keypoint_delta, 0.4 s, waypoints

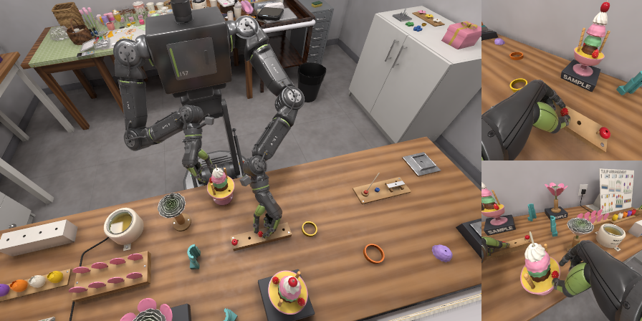R -160 709 494, 45 85 -29, -53 -1 -85, 17, tips 15 24 124, 15 69 126, 7 44 66, -10 40 59, -22 40 53. L 27 779 304, -35 74 -58, -86 -1 51, 7, tips 15 -30 124, 15 -61 125, 6 -44 74, -10 -40 66, -21 -40 59. Base. Camera 820, -4 79 62, 100 6 0

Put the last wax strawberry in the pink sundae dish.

R466448492524482498522482489t500500501i500501500m499500504r500500505l500501505 L500501500506499496494499503t501487496i502513496m500500496r500500496l501500497 B500500500
